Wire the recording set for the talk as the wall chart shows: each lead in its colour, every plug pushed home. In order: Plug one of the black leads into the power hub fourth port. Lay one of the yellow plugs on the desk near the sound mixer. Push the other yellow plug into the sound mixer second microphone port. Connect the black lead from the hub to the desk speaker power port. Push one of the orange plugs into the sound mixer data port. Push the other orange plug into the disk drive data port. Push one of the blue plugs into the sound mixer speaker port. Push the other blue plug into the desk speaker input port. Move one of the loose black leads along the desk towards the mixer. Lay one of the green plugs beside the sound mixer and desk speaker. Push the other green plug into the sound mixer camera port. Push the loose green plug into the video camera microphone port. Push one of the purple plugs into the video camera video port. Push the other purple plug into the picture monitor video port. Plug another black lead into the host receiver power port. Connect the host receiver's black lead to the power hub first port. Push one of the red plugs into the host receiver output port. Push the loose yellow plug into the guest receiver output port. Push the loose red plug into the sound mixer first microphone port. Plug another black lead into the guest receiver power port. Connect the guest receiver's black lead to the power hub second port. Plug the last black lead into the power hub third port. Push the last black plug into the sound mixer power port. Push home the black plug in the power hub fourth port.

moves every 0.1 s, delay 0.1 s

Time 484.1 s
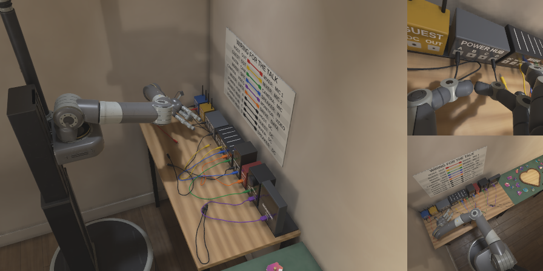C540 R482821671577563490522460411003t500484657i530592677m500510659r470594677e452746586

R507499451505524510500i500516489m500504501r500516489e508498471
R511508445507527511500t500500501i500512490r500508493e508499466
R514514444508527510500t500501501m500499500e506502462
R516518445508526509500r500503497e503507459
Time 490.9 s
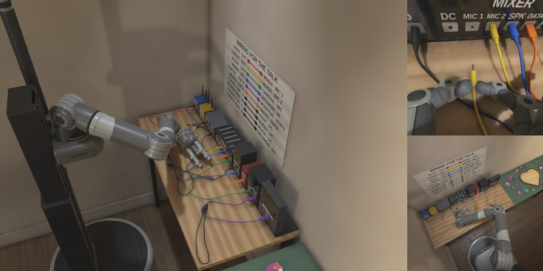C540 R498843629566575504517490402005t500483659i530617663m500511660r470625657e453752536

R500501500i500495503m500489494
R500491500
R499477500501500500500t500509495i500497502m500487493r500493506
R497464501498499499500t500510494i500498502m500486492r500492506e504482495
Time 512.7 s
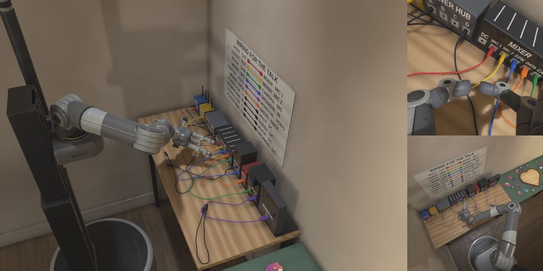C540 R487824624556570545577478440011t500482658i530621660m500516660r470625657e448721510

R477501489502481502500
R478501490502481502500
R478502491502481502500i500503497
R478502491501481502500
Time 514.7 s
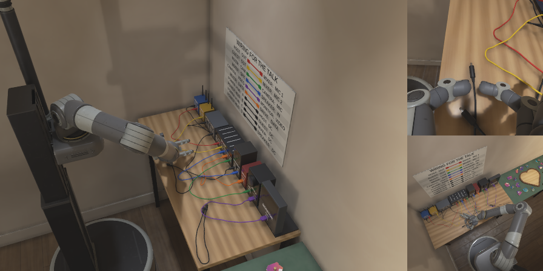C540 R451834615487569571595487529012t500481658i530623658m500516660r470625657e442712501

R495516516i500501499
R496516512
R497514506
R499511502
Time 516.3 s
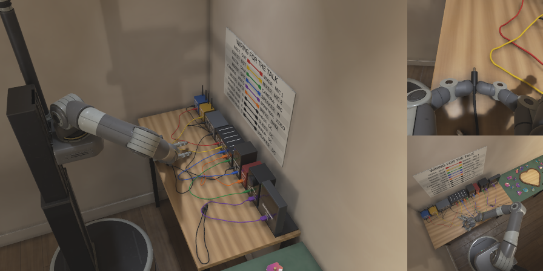C540 R449843621487569571595487529004t500484658i530617663m500512660r470622659e446722507

Rt500517489i500492505r500492506
Ri500492505r500492506
Ri500492505
R500500501i500492505
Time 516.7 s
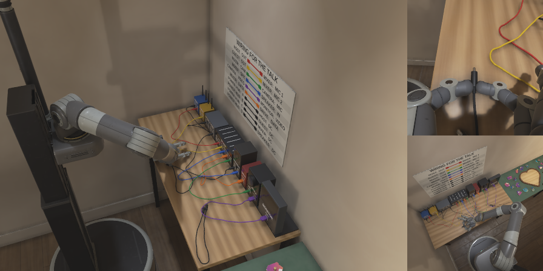C540 R449843621488569571595486529004t500484658i530607670m500512660r470620661e446722506

R502492503498500499500i500492505r500492506
R503482507497501497500
R506479510496504494500r500492505
R507483512495506492500t500514491m500479486r500492505
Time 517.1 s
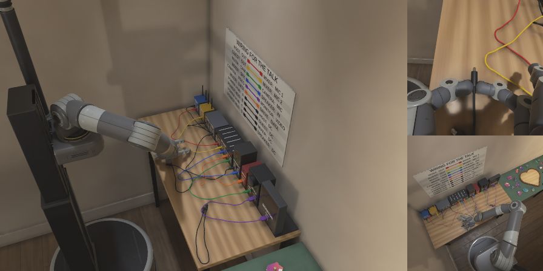C540 R450838623492572569594483528004t500484658i530598675m500512660r470612666e447716509

R508487512495509493500t500511493i500498500m500484490r500492505
R508490512495511494500t500512492i500499500m500482488r500492505
R508492512496513494500t500514491i500499500m500479487r500492505
R508493513496514495500t500515490i500498501m500477485r500492504
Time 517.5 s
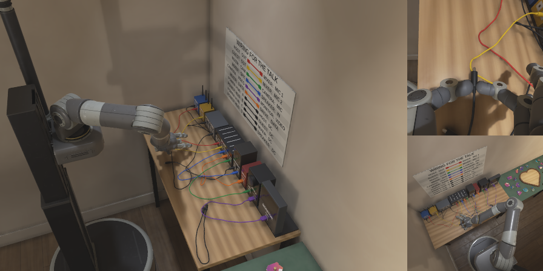C540 R454832628509577563596475516004t500484658i530596676m500512660r470603673e450705519

R509494514495515495500t500517488m500475482e509491529
R510494516495516495500e509495532
R510495517496517496500t500518488i500499500m500473482r500498501e509497535
R512495518496518497500e508498538
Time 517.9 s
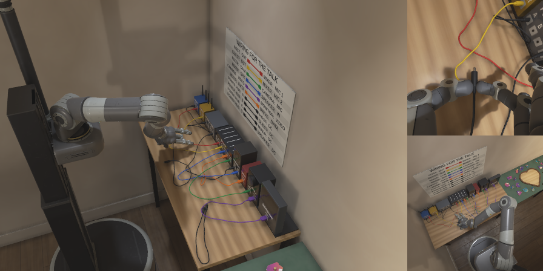C540 R459830635531579552595469492004t500485658i530594677m500512660r470596676e455701535

R514496519496519498500
R515496520497521498500
R516497522498522499500
R517498524499523500500
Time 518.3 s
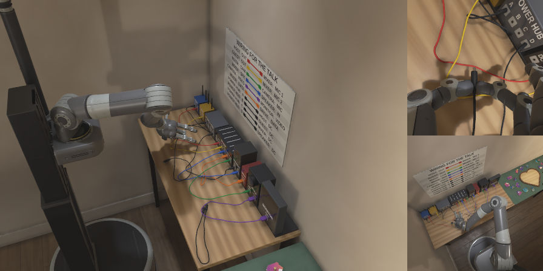C540 R465828642545580539589466468004t500485658i530594676m500512661r470595676e457701548

R520499526501526500500e503513540
R522499528503527500500
R523501528506527500500
R523502528508526499500
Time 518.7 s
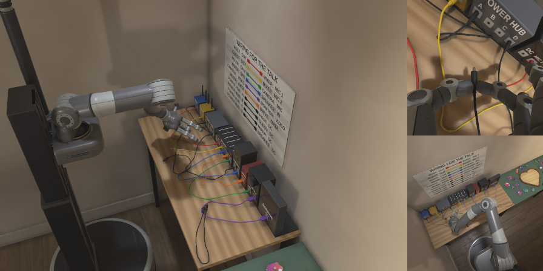C540 R475827653556580522570469436004t500485658i530594676m500512661r470595676e458706565

R524504527511525498500e499526526
R524506526512523497500
R524509523513521495500
R523510521512517494500
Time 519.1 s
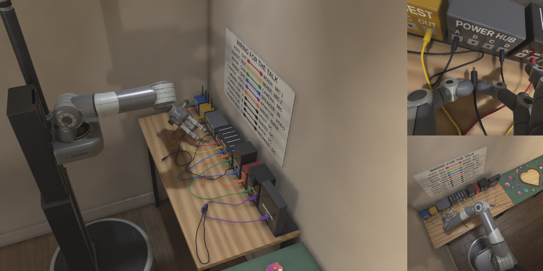C540 R487830666566575512536482409004t500485658i530594676m500512661r470595676e456719581

R520511516510510495500
R517511511507503496500
R510507505t500518489m500472480e500512499
hold
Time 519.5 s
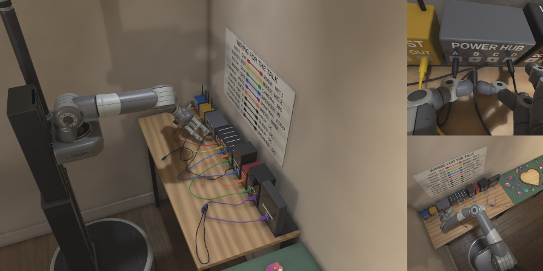C540 R494834671570570512527490404004t500485658i530594676m500512661r470595676e455725585

Rt500515491i500499501m500476484r500498501
Rt500512493i500496502m500481488r500495502
Rt500509494m500485491r500496501
Ri500499500r500498501
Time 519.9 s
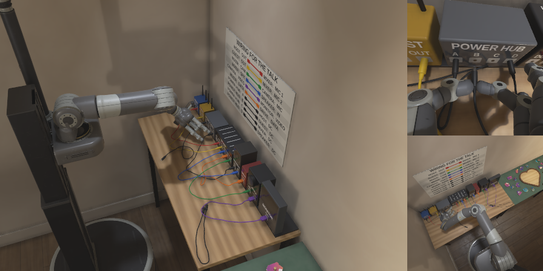C540 R494834671571570513527490404004t500485659i530592678m500512661r470593677e455726584

Ri500502499r500501500
R502500500501499500500
R506501500504498502500
R509501500506497503500
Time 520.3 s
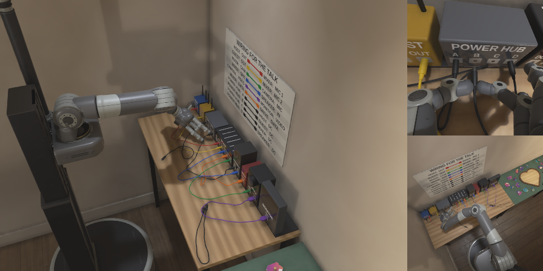C540 R494834671570570515528491405004t500485659i530593677m500512661r470595677e456726584

R509500500t500510494i500501499m500483490r500500499
R507500501t500512493m500481488
R506500503t500511493m500482489r500499500
R506500503t500509494m500485491
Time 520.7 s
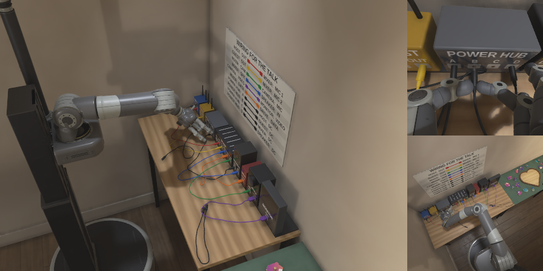C540 R498835672568571519530496405004t500485659i530594676m500512661r470595676e457726580

R505500502501500500500t500511493m500482489
Rt500513492m500480487r500499501
Rt500514491m500477485
Rt500516490m500475483
Rt500518488m500472480
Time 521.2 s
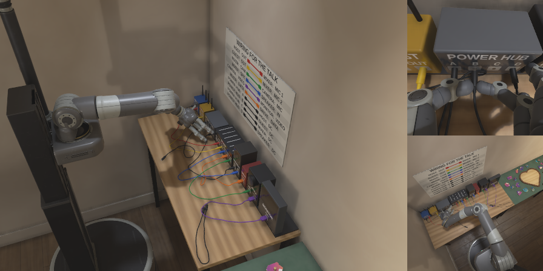C540 R499834672568571519530497405004t500485659i530594676m500512661r470596676e457726580

R503500500503501501500
R504500499505502501500
R505499499
R507499499502501500500
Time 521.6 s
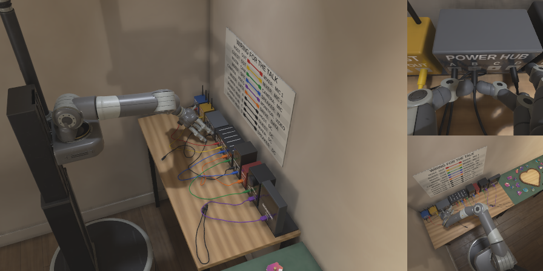C540 R499834672567571521529501404004t500485659i530594676m500512661r470596676e457726579

R508500499
R508501499
R508502500
hold
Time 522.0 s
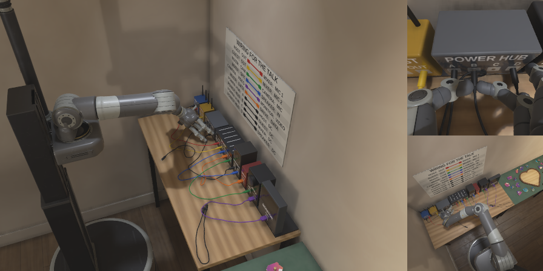C540 R499834672567571521528502404004t500485659i530594676m500512661r470596676e457727578

R507501501
R508500502
R509500501
R510500500
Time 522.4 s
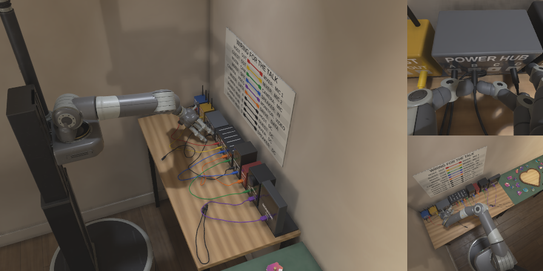C540 R499834673567571521528502404004t500485659i530595676m500512661r470596676e457727579

R511500500500501499500
R512501500500502499500
R512501501500503499500
R512501502501503499500
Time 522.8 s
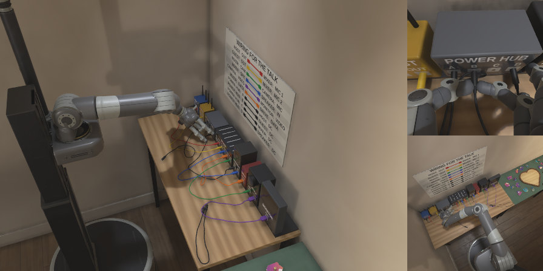C540 R500834673568571520526502404004t500485658i530595676m500512661r470596676e457727579

R509501501
R505501500
hold
hold
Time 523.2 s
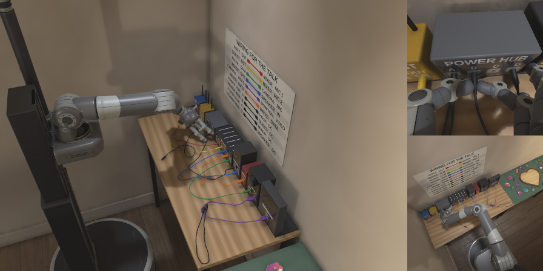C540 R500834673568571519524502403004t500485658i530595676m500512662r470596676e457727580

R502502498500499500500
R500502497500498500500e501501495
R501501498500498500500e501501496
R503500499e501503496
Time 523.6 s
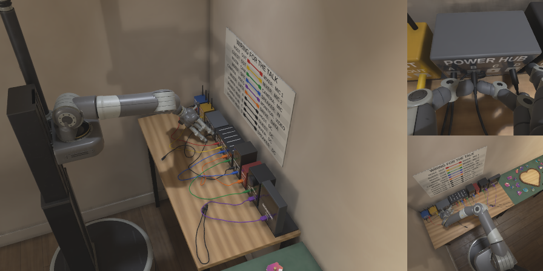C540 R500834673568571520526502403004t500485658i530595676m500512662r470596676e457727579

R505501498e501503496
R506501498
R506502499
R506503500
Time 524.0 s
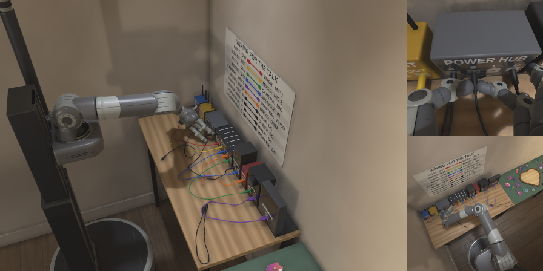C540 R500834673568571520526502403004t500485658i530595676m500512662r470596676e457727579

R506502501
R506501502
R507500501
R508500500
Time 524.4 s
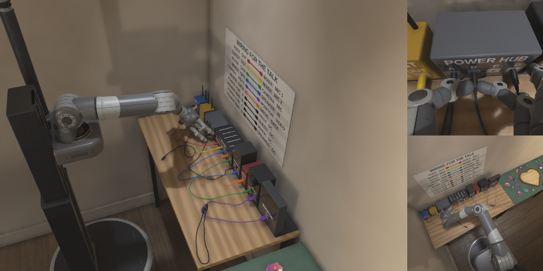C540 R500834673568571520526502403004t500485658i530596675m500512662r470596676e457727579

R510501499500501499500
R511501499500502499500
R512502501500502500500
R512502503500503500500
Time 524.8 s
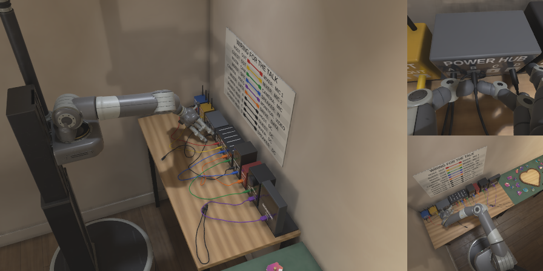C540 R500834673568571518524502403004t500486658i530595676m500513662r470596676e457728580

R509501502500502499500
R505501500
R504501500
hold
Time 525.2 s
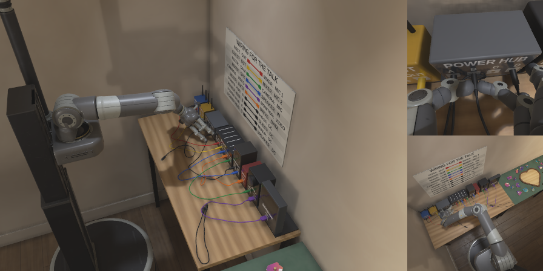C540 R501834673568571517522502403004t500486657i530595676m500513662r470596676e456728581

hold
R503501500
R501501500t500517490i500500501r500499500
Rt500511493i500508497m500478484r500507497
Rt500501498i500517491m500493493r500517491
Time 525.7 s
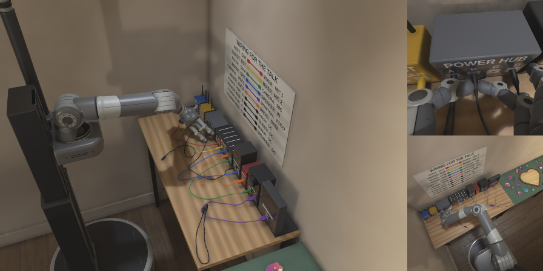C540 R501834673569571517522502402004t500486658i530597675m500513662r470597675e456728581

Rt500494500i500522486m500504497r500517490
Rt500493501i500521485m500506498r500517488
Rt500493501i500515489m500508500r500513490
R499500500t500494501m500505501r500511491
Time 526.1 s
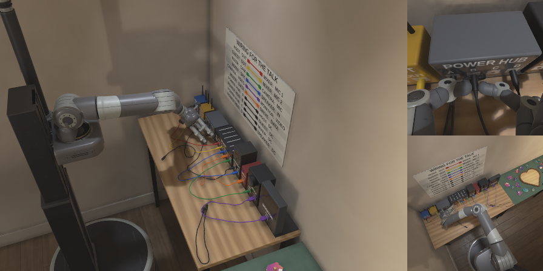C540 R501834673569571517522502402014t500481657i530622659m500518660r470619662e456728581

Rm500501500
hold
R496500499m500499500
R493499497500499500500
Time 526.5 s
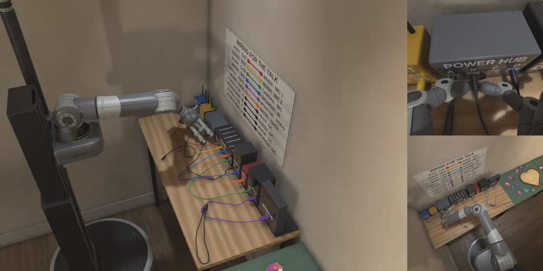C540 R501834673569571517522502402018t500478657i530623658m500519660r470625657e456728581

R491499496500494498500t500499501
R492500495501491496500t500501500
R494502496501494497500t500502500
R498503499
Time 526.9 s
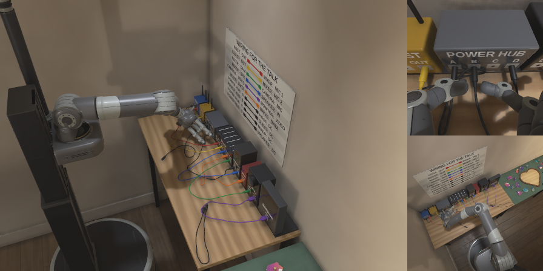C540 R497834671569568524531502405018t500477658i530623658m500519660r470625657e457726578

R500503500500499500500
Rt500501500
R500500499
Rt500504500m500496500
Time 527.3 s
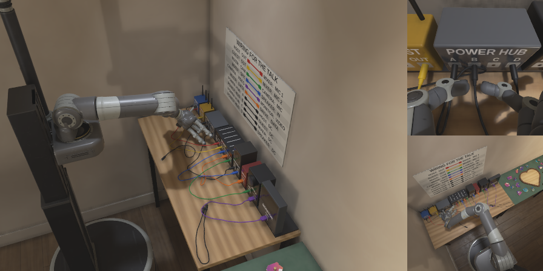C540 R497835671569568525532502405017t500479658i530623658m500519660r470625657e457727577

Rt500505500m500495500
Rm500495500
Rt500504500m500495500
Rt500504500m500495500
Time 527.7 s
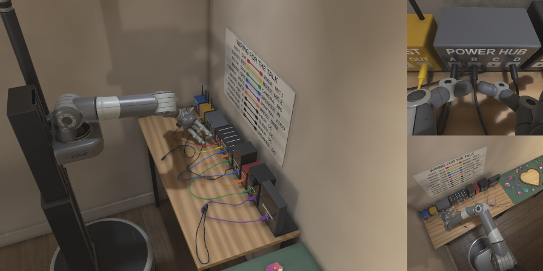C540 R497835671569568525532502405008t500483658i530623658m500514660r470625657e457727577

Rt500504500m500495500
Rt500504500m500495500
Rt500504500m500495500
Rt500500499m500499499
Rt500504497i500499500m500494496r500497502
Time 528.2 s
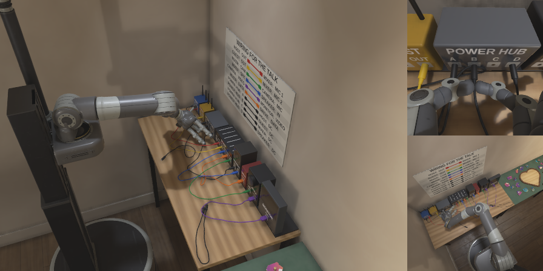C540 R497835671569568525532502405000t500487659i530623658m500509661r470625657e457727577

Ri500499501m500493496r500495504
Ri500499501r500495504
Ri500500499r500496504
Rt500505497i500499501m500492496r500496504
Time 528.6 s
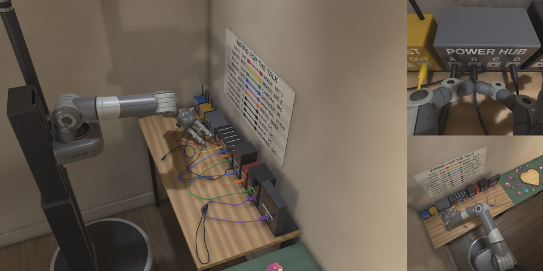C540 R497835671569568525532502405000t500487658i530621661m500509660r470621660e457727577

Rt500506497i500498501m500491496r500495504
Ri500495504m500491495r500499500
Rt500507496i500496503m500490494r500501499
Ri500495504m500489494r500498501
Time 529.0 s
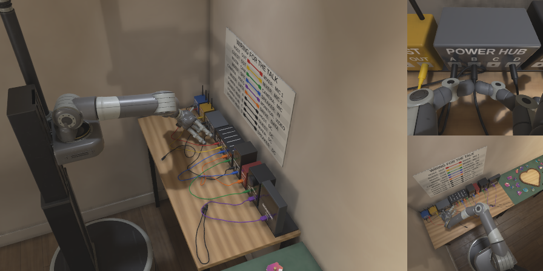C540 R497835671569568525532502405000t500487659i530617663m500509661r470616664e457727577

R500498500i500496503r500495503
R501497500t500508495m500488493r500494504
R502496501
R504496503t500509495i500498501m500486492r500497502e500502500
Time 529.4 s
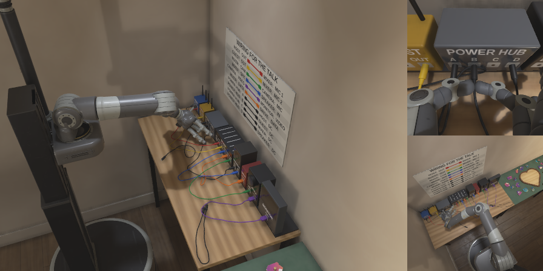C540 R497834671569568525532502405000t500487659i530613666m500509661r470612666e457727577

R507499502
R509501501t500510494i500497502m500485491r500497502
R511499502i500497502m500484491
R512498503
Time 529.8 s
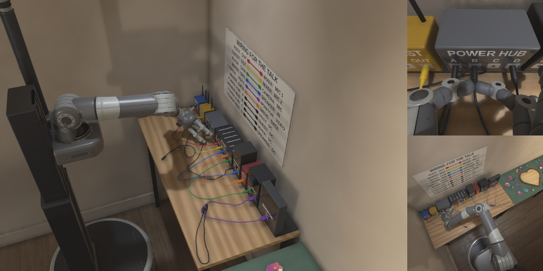C540 R497834672569568525532502405000t500487658i530610668m500509660r470609668e457727576

R511499503t500511493i500497502m500482489r500498502
R509501503
R508500503t500512493i500497502m500481488r500497502
R508499502
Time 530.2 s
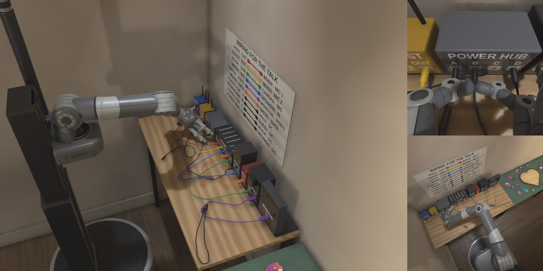C540 R498834672569568525532502405000t500487658i530607670m500510660r470607670e457727577

R505499500i500497501m500479487
R501500498t500513492i500498501r500498501
R500501498i500497501m500478486r500498501
R499501498t500514491m500477485r500497501
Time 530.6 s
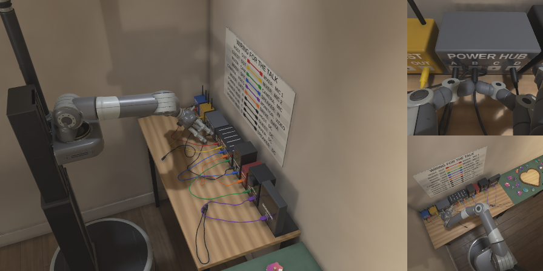C540 R498834672569568525532502405000t500487658i530604672m500510661r470605671e457727576

Ri500497501m500477484r500497501
hold
Rt500515490i500498501m500476482r500498501
hold
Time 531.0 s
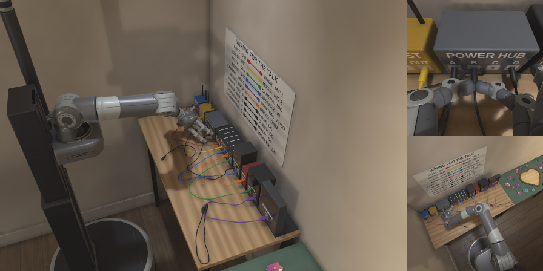C540 R498834671569568525532502405000t500487658i530601673m500509661r470601673e458727576

Rt500512493i500498501m500480487r500498501
Rt500504498i500500501m500493496r500500501
Rt500499500i500501499m500501500r500501499
R499500500t500498500i500501499m500502500r500501499
Rt500496500m500504500
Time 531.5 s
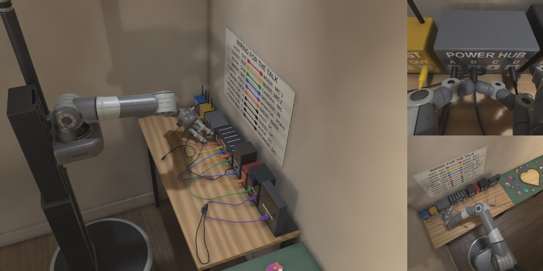C540 R498834671569568525532502405000t500487659i530600674m500509661r470600674e457727576

Rt500494500i500504498m500507500r500504498
Rt500494499i500512493m500507499r500512493
Ri500514492r500518489
Ri500513491r500517489
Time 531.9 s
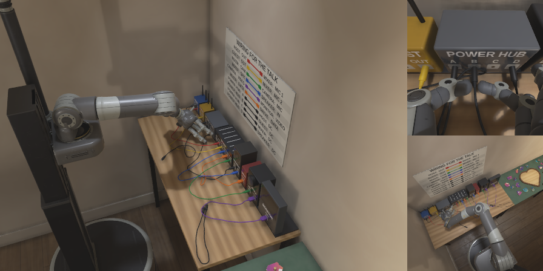C540 R497834671569568525532502405011t500482658i530605671m500516661r470605671e457727576

Ri500511492r500511491
Ri500509493r500506495
R502500501500501500500t500500501r500504496
R504501502i500504497
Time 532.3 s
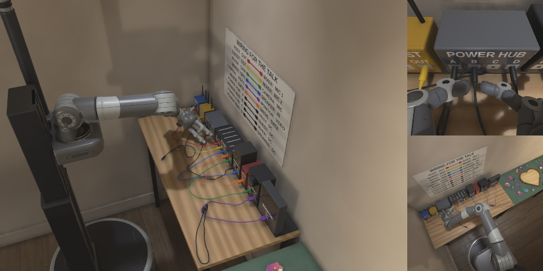C540 R497834671569568525532502405015t500480657i530620660m500518660r470620661e457727576

R505501503500501500500
R505501502500501500500r500503497
hold
Rr500503497
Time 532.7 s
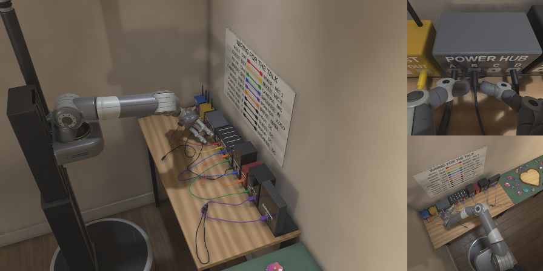C540 R500834672570568523530502405015t500480658i530624657m500518660r470621660e457727578

Rt500504500m500495500r500504496
Rt500505500r500504496
Rt500505500m500494500
Rt500504500m500494500
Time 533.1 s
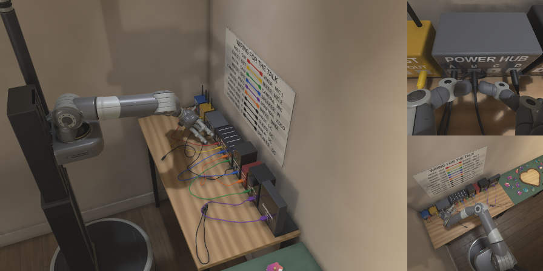C540 R500834672570568523530502405008t500483658i530624657m500514661r470620661e457727578

Rt500504500m500499500
Rt500502498m500495497
Rt500502497i500497503m500494496r500503498
Rt500504497i500494505m500491495r500501499
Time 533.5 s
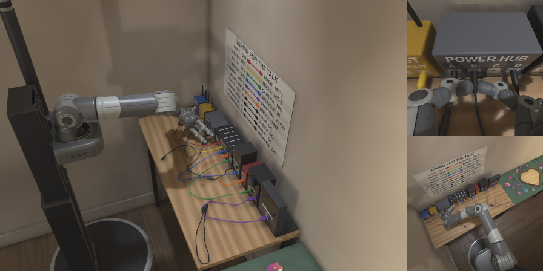C540 R500834672570568523530502405005t500485659i530624657m500513661r470620661e457727578

Rr500499500
Rt500505497m500491495r500498502
Rt500506497i500495503m500490495r500494504
Ri500493505m500489495r500492506
R498500500t500507496i500492506m500488494r500492506
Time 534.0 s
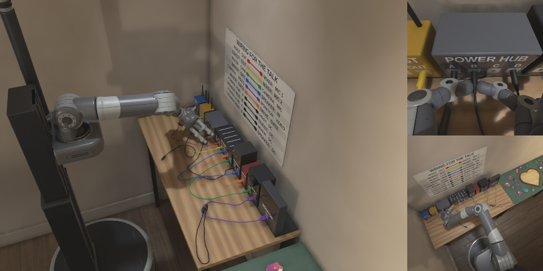C540 R500834672570568523530502405005t500485658i530616664m500512660r470616664e457727578

R497500499i500492505r500492505
R495500498t500508495i500492505m500487492r500492505
R493500497t500509495i500493504m500486492r500493504
R491499498499500500500i500495503m500485491r500494503
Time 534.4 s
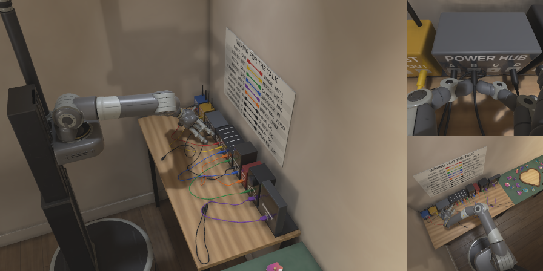C540 R499834672570568523530502405004t500484658i530607670m500512661r470608670e457727578

R491497498498500500500r500497502
R492493498495502500500t500508496i500499500m500489494
R494490499492503500500
R496493500494502500500t500508496i500501499m500489494r500500499e498495508
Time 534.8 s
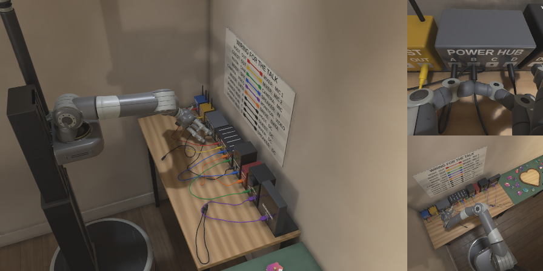C540 R496833671570569520529498404000t500488657i530602673m500506658r470603672e457725579

Rt500508496i500502499m500487493r500501499
Rt500509495m500486492r500502499
hold
Rm500485491
